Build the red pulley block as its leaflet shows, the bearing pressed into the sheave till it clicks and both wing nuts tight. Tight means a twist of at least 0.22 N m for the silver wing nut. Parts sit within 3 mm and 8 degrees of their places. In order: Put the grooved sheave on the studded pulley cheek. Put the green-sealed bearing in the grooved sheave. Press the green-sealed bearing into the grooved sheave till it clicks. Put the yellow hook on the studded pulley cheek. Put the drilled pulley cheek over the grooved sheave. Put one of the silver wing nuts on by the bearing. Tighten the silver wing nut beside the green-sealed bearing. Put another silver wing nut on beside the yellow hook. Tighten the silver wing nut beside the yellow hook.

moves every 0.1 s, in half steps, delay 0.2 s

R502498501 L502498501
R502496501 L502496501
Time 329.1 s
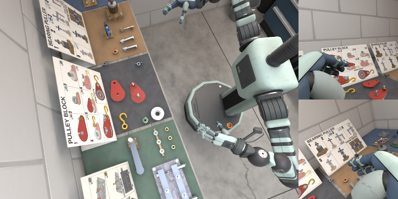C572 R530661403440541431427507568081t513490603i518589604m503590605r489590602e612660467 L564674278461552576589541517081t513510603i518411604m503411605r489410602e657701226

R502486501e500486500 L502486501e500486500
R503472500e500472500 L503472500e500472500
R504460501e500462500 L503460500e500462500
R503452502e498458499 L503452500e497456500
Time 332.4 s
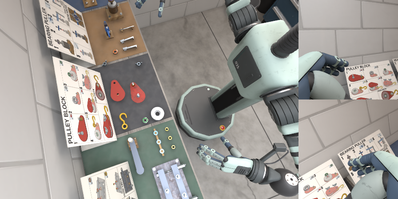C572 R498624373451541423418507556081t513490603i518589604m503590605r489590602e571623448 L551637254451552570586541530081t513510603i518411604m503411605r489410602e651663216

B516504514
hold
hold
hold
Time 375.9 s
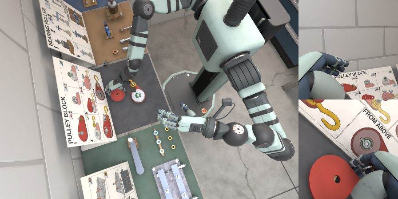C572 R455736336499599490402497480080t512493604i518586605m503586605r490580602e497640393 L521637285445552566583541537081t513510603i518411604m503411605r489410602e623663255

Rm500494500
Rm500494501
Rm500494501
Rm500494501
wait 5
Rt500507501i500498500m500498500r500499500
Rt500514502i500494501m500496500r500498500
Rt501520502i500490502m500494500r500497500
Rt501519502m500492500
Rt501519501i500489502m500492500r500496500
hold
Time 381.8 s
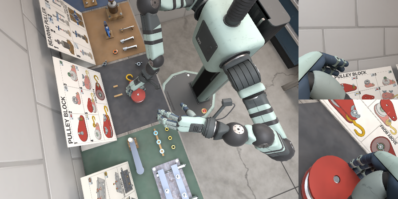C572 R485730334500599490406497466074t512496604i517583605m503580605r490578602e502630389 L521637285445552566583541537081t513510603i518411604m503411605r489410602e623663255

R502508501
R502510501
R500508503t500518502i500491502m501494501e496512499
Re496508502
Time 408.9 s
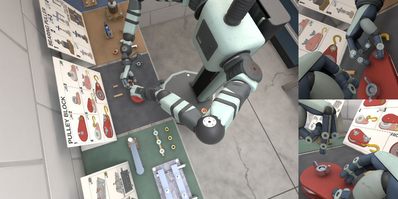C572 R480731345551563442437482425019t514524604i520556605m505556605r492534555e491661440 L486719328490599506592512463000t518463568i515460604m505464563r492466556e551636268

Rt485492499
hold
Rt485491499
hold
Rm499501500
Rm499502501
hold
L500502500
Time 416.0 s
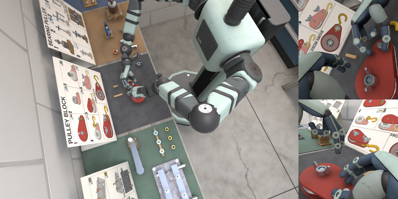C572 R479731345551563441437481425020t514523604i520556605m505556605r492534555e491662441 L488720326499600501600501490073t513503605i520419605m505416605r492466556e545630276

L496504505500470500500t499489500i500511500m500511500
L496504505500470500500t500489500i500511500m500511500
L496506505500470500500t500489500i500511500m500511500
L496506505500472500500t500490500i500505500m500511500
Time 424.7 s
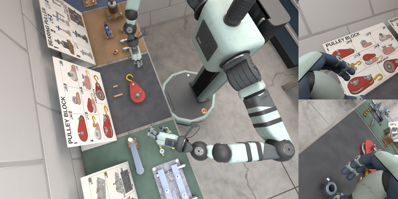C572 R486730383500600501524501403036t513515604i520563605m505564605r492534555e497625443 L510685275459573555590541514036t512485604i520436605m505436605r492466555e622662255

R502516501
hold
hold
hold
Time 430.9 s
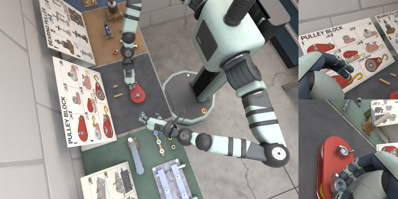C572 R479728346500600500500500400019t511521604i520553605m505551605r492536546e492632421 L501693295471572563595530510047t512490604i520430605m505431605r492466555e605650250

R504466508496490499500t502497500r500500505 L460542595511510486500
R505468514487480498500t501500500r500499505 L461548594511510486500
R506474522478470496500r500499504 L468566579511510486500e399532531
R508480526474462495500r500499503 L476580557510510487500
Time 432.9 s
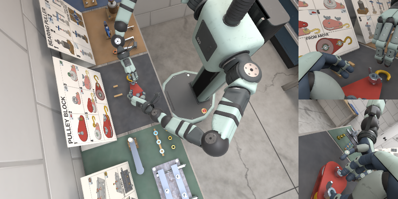C572 R481717353511596475539473412032t512517604i520561605m505561605r492534555e492635435 L486721329496564577600509498047t512490604i520430605m505430605r492466555e561653259

Rt539546474i502546483m499548493r496541545
Rt517553464i501536481m498549482r495578526
Rt495543468i501520484m498530484r495577499
Rt488524482i500510490
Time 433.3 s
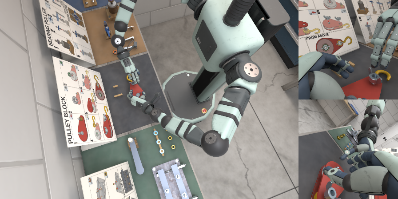C572 R481718353511596475539473412040t553544594i522598599m505594607r491541586e492635435 L486721329496564577600509498047t512490604i520430605m505430605r492466555e561653259

Rt493507496i499502499m500502498r499515490
Rt497495505i494483515m500483510r500496503
Rt494483510i492454525m500443512r502459515
Rt485472509i494432518m501420485r504425497
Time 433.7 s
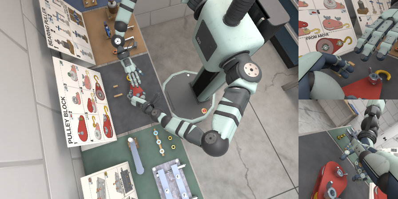C572 R481717353511596475539473412024t551585563i522619583m503623591r486617586e492635435 L486721329496564577600509498047t512490604i520430605m505430605r492466555e561653259

Rt475464501i497445507m502437462r505430468
Rt476469495r505460458
Ri501489498m501494483
Rt493491497i500496499m500498494
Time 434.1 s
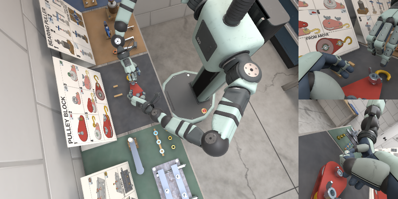C572 R481717353511596475539473412000t535559574i513555608m504543583r490544585e492635435 L486721329496564577600509498047t512490604i520430605m505430605r492466555e561653259

Rt497497498m500500496r500500495
R502508501500502500500t498498498i501495499m500500497 L503506500
R503524502500504500500t498498499 L501520498500502500500
R503532502500504500500 L501530498
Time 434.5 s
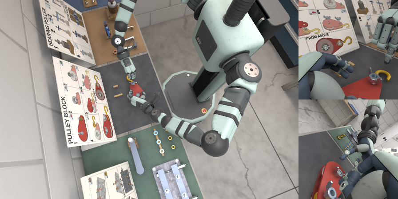C572 R481717353511596475539473412000t520539569i514544606m505536564r492533558e492635435 L486721329496564577600509498047t512490604i520430605m505430605r492466555e561653259

R502528501500504500500 L501534498500502500500
R502524501 L503530500500504500500
R502522501 L503520500
R502516501 L503514500
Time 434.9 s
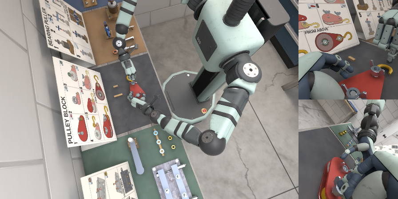C572 R481723353510596475536473411000t518537568i515539604m505537563r492534556e491639434 L486727328497564577600509496047t512490604i520430605m505430605r492466555e559656260

R502508501 L502514501
L503516502
hold
Lm498499501
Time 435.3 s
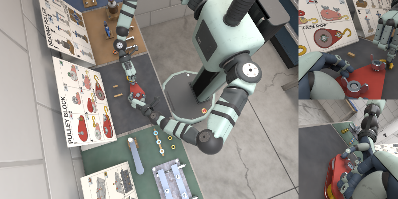C572 R481727353510596475536473411000t518537568i515539604m505537563r492534556e490641433 L486730328498563577599510495047t515491605i520430605m506431605r492466555e558658261

Lt496501500
Lt495501500m497499501
hold
Lt494501500m497498501
R499498502 L504514501
Lt493501499m497498501
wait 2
R513500482 Lt493500500m497497502
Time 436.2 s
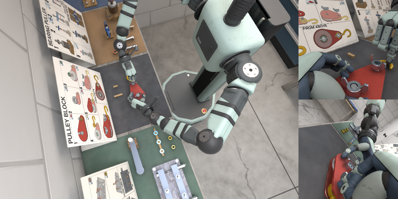C572 R481727353510596475536473411000t518537568i515539604m505537563r492534556e490641433 L486730328498563578599510495048t515491604i520430605m506431605r492466555e558659261

R522500464
R514500458 Lt492500500
R497500460
R481500465i499502501 Lm497496501
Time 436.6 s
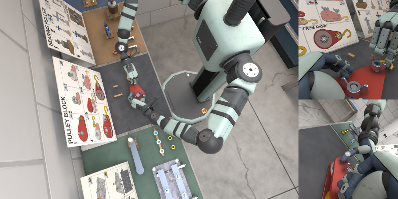C572 R484727348510596475536473411000t518537568i515538604m505537563r492534556e490641430 L486729328497563578599510495047t514491605i520430605m505431605r492466555e558659261

R468500476
R462500494i499503501 Lt492500499m498496501
R461500508i499504501
R467500523 Lt491501499
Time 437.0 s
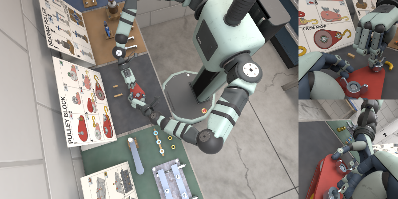C572 R479727342510596475536473411000t518537568i515539604m505537563r492534556e489644424 L486729328497563578599510495047t514491605i520430605m505431605r492466555e558659261

R476500535
R493500542i500496499 Lm498496501
R509500544i500497499e503494540
R529500535 Lm498495502
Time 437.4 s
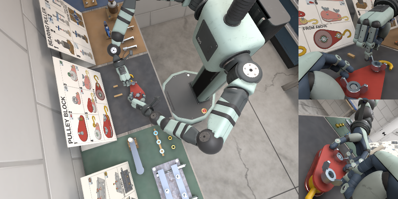C572 R473727347510596475536473411000t518537568i514545606m505537563r492534556e489645426 L486729328497563578599510495047t514491604i520430605m505431605r492466555e558659261

R543502520i500496499 Lt490501499
R546502495
R539500475
R523500463
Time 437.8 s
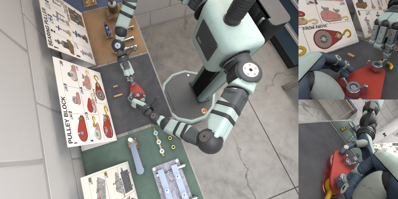C572 R480727353510596475536473411000t518537568i515539604m505537563r492534556e490643433 L486729328497563578599510495048t513491604i520430605m505431605r492466555e558659261

R507500458
R490500460
R474500468i499504501
R464500485i499505502 Lt490501499m499495501
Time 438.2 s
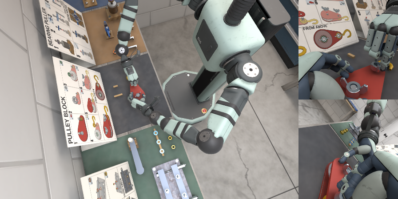C572 R484728345510596475536473411000t518537568i515537604m505537563r492534556e490643428 L486729328497563578599510495048t513491604i520430605m505431606r492466555e558659261

R460500500500500500500
R462500517i499504501
R471500528
R485502539
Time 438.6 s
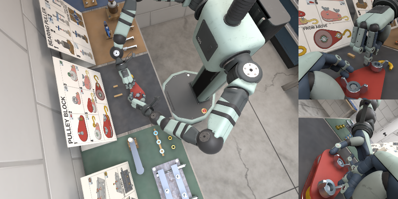C572 R476728342510596475537473411000t518537568i514541605m505537563r492534556e489646424 L486729328497563578599510495048t513491604i520430605m505430606r492466555e558659261

R499502544 Lt489501499m498496500
R520500540
R535500529i499500500
R544500508i499500500
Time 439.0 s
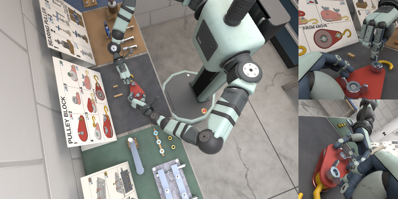C572 R474728351510596475536473411000t518537568i514542605m505537563r492534556e489645428 L486729328498563578599510495048t513491604i520430605m505430605r492466555e558659261

R545500487i500501500 Lt489502499
R534500468i500501500
R517500458
R498500456i499503501
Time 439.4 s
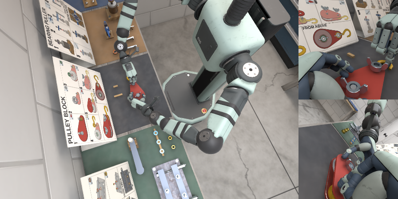C572 R483728351510596475536473411000t518537568i515539604m505537563r492534556e490642431 L486729328498563578599509495048t513491604i520430605m505430605r492466555e558658261

R483500462i499506502 Lm498497501
R470500477 Lt489502499
R460500493
R461502508
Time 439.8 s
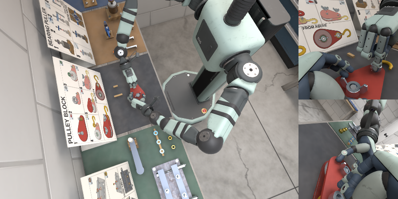C572 R482728343510596475537473411000t518537568i515539604m505537563r492534556e489643425 L486729328498563578599510495048t513491604i520430605m505429605r492466555e557659261

R466502522 Lm498498501
R477500533 Lt488502499
R491500541i500498499e500502533
R509500542 Lm499498501
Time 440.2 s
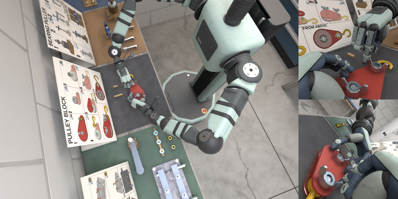C572 R474728345510596475536473411000t518537568i514544606m505537563r492534556e489646424 L486729328498563578599510495048t513491605i520430605m505430605r492466555e558659261

R527500538i500497499 Lt488502498
R541500519
R547500498
R540500477i500501500
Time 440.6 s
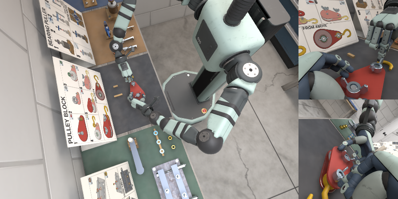C572 R477728353510596475536473411000t518537568i515540604m505537563r492534556e490644431 L486729328498563578599510495048t513491604i520430605m505430605r492466555e558658261

R528502463
R508502456
R491500458i499505502
R476500469i499506502
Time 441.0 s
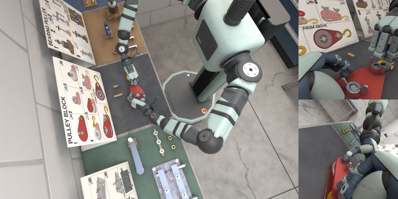C572 R484729348510596475536473411000t518537568i515536603m505537563r492534556e490643430 L486729328498563578599510495048t513491604i520430605m505430605r492466555e558659261

R463500482 Lm499498501
R460500500i499504501
R462500514i499504501
R471500528 Lt488501499m498499501
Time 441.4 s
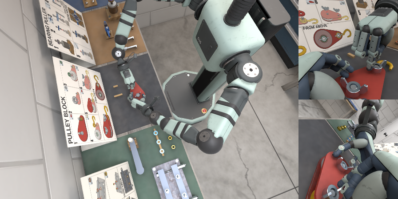C572 R478729342510596475537473411000t518537568i515540605m505537563r492534556e489645424 L486729328497563578599510495048t513491604i520430605m505430605r492466555e558659261

R482500537i499503501
R500500543
R514498541 Lt489501499
R514486528i500499499
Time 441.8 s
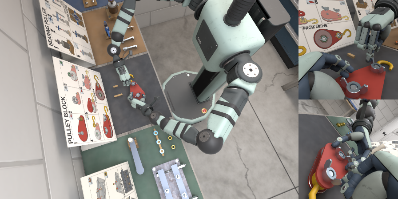C572 R473728348510596475536473411000t518537568i514544606m505537563r492534556e489646426 L486729328498563578599510495048t513491604i520430605m505430606r492466555e558659261

R507472510500498500500 Lm498499500
R504470498503488502500i501496498
R505478494506478505500i500499500
R502488494505484504500i500501501
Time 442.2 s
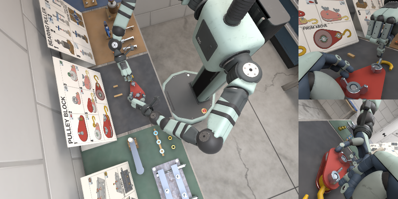C572 R475725353510596475538473411000t518537568i514543605m505537563r492534556e490642431 L486729328498563578599510495048t513491604i520430605m505430605r492466555e558659261

R501496498i500500501 Lt490501499
Ri500497499 Lm499499500
hold
R500500500500498500500
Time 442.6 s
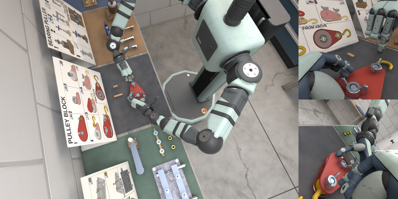C572 R476723352510597479546477414000t518537568i514543606m505537563r492534556e490639428 L486729328498563578599510495048t513491604i520430605m505430605r492466555e557659261

R502498497502486504500
R506494492507472508500
R507492490510462510500 Lt491501499m499500501
R508494489512456511500
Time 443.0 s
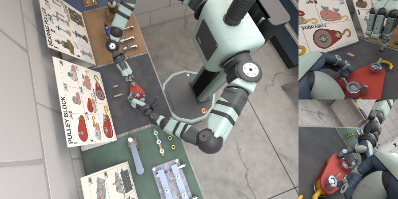C572 R476722352510598481553478418000t518537568i515538604m505537563r492534556e490639426 L486729328498563578599509495048t513491604i520430605m505430605r492466555e558658261

R508494489513452512500
R508494489513452512500
R510494490513452512500
R510494490513454512500 Lt491501500m498500501
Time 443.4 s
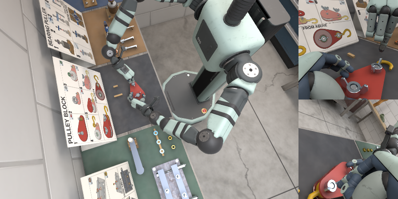C572 R478721349506600492579491439000t518537568i515538604m505537563r492534556e492636413 L486729328498563578599510495048t513491604i520430605m506430605r492466555e558659261

R506496495508472509500
R501498498503490502500
Lm498500500
hold
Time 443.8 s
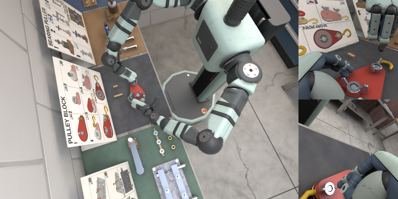C572 R479720348499600501592501461000t518537568i515538604m505537563r492534556e496634401 L486729328498563578599510495048t513491605i520430605m506430606r492466555e558659261

hold
R502500501 Lt497498500i499502500m499503500
Rt500501501i499504501 Lt499491499i499506500m500506499r500500498
Rt499499513i498516504m500501509 Lt500484497i499509499m499509498
Rt497485531i499532504m499509527 Lt499484497r500500497
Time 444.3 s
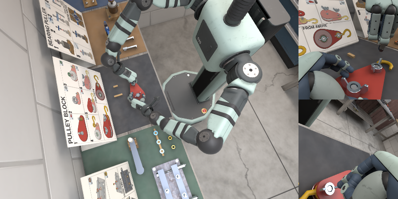C572 R479720348500600501592501462000t518537568i515538604m505537563r492534556e496634400 L486729328498563578599510495047t514491605i520431605m506430605r492466555e558659261

Rt496461534i502542501m499533539 Lt499489498
Rt496458522i504532498m500550531 Lt499490498i500507499m498514498r500500498
Rt498467506i504522496m500538514 Lr500500498
Ri504512497m501524502 Li500506500m498514499r500500498
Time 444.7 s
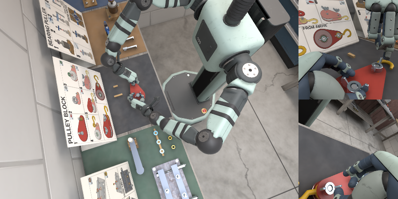C572 R479720348500600501592501462038t514514603i515573608m504555599r492534556e496634400 L486730328497563578599511495030t515479603i519440604m507432604r492466552e558659261

Rt500494498i503507498 Lt499490498i500504500m498512499r500500498
Lt500489497m498512498r500500498
Lt498507501i501491501m499501501r500500505
R502502501500494500500t500507501i500496501m500496500 Lt498512501i501487502m499496501r500501505
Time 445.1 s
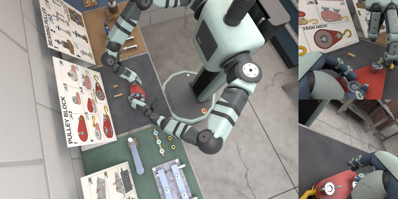C572 R479720348500600501592501462081t513491603i519588605m505589606r492534556e496634400 L486730328497563578599511495023t514478604i519447604m507438605r492466550e558659261

R502506501500482500500t500511502i500492501m500493500 Lt497517500i501485501m498491501r500500505
R502510501500474500500t500513501i500490501m500490500 Lt497517500i500491500m498489501
R502512501500470500500t500512501i500490500m500490500 Lt496514499m498488501
R502510501500470500500t500511500i500490500m500489500 Lt495511499m497488501
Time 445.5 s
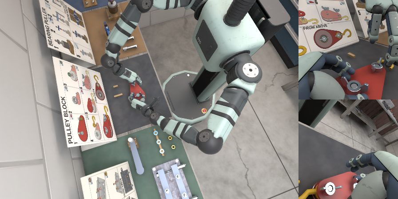C572 R479720348500600501595501470073t513498604i519582606m505584605r492534556e496635399 L486730328497563578599510495040t515487604i520433605m507437604r492467555e558659261

R502512501500470500500t500511500i500490500m500489500 Lm497488502
R500512500500476500500t500510500i500490500m500489500 Lt493505500m496488502
R500516500500484500500t500510500i500489500m500489500 Lt493502500m496487502
R502516501500492500500t500509500i500489500m500489500 Lt493501500m496486502
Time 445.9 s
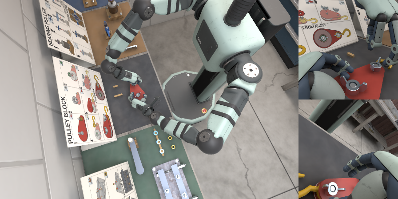C572 R479723347499600501600501492046t513512605i519570606m505570606r492534556e497640393 L487730328498563578599510495051t515496604i520431605m506435604r492466555e558659261

R500516503t500503499i500497499m500497499 Lt493500499m496485502
R499516502t501519495i499490498m500490497r500500498 Lt492499499
R499516502t500501500i500497500m500497500r500500499 Lt492498500m497484503
R499512502t500506498i500496499m500496499 Lt492498500m497484503
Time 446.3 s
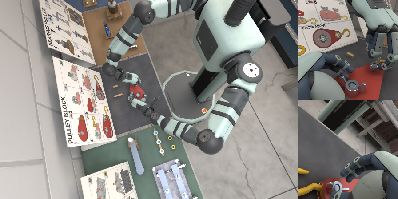C572 R480726347500600501600501497026t513521604i519559605m505560605r492534556e498643390 L487729329498563578599510495051t514496604i520431605m505434604r492466555e558659261

R499506502t502519492i499489496m500490496r500501498 Lt492497500m497483503
R499504502498520499500t499494502i501501501m500500501r500500501 Lt492497499
R502502501498554499500t499491503i501504502 Lt491496499m497482502
R503502500500578500500t499489503i501506502m500504502
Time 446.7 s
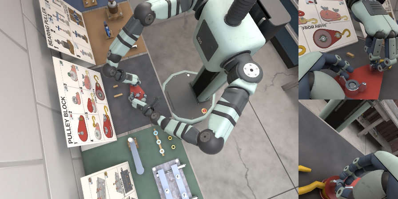C572 R479728347499600501600501495009t513530602i519550603m505553603r492534554e498645390 L487729328498563578599510495050t514494605i520431605m505433604r492466555e558659261

R502502501500586500500t500489502m500502500e479464574 Lt492496499m497482502
R499504502501588498500t501490502 Lt492496499m497481501
R498504503501590498500t501491501
R498500499498590499500t501495500
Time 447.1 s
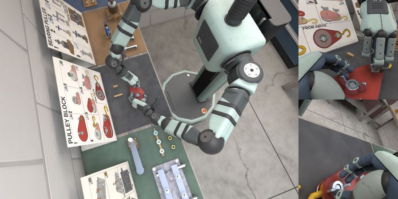C572 R480728347499600501582501442021t511523605i520556605m505557605r492534556e494638402 L487729328498563578599510495048t513492604i520431605m505432605r492466555e558659261

R498498499497588500500t501499500m500498500 Lt491496499m497480501
R498498499500586500500t501502500
R498498499500586500500t501505499i500499500m500499500 Lt491496500
R498500499500568500500t502514497i499495499m500495498r500500498 Lm498479501
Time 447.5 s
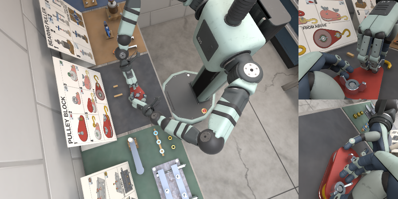C572 R480728347500600501528501404028t512516605i520556605m505557605r492534556e492634416 L487729328498563578599510495048t513492604i520431605m505432605r492466555e558659261

R499500502500532500500t503520495i499492498m500493497 Lt491496500
Rr500500497 Lt491495499
R501498498t503512497 Lm501510500
Rt503506499i501500500m499496499r500500498 Lt488492498m502517499
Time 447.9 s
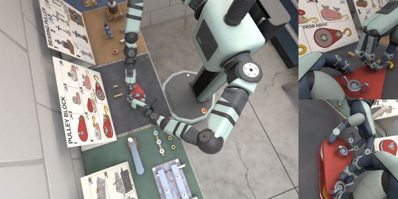C572 R480728347500600501489501401016t511525604i519550604m506556605r492534554e493631420 L486730328498563578599509495060t515494605i520431605m503412606r492466555e558659261

Rt502503500i501502501m499497500r500500498 Lm502515499
Rt502500500i500503501m500499500r500500498 Lt488492499m500513499
R500500500500520500500t502499500i500503501r500501498 Lt487492499m500514499
R500500500500546500500m500500499 Lm500515498
